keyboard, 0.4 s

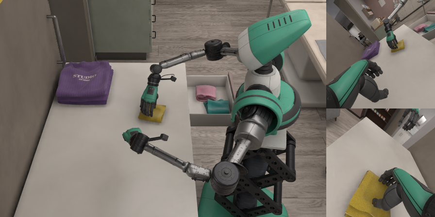R -47 1302 1435, -1 100 -1, -29 -1 -96, 52, tips 15 13 124, 21 80 126, 4 80 125, -13 81 122, -28 83 109. L -103 1163 1058, -6 98 20, 27 21 -94, 46, tips 15 -16 124, 21 -77 125, 4 -77 125, -13 -78 122, -27 -80 109. Base. Camera 2139, 1 67 74, 100 -1 0

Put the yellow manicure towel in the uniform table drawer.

R> f6 L> x1
